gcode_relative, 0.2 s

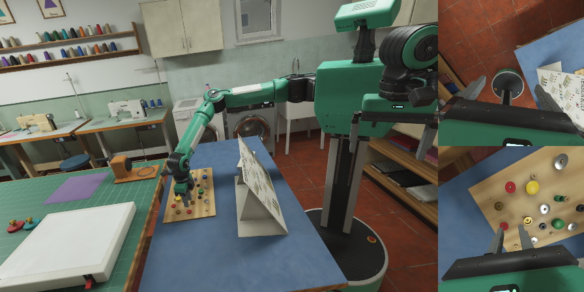R 605 -604 884, 0 0 -100, -94 -34 0, 33. L 611 51 1253, 0 0 -100, 0 -100 0, 110. Base. Camera 1142 -34 1511, -75 -50 -44, -50 86 -12

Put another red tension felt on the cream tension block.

T1 G91 G1 X13.8 Y6.2 Z-9.1
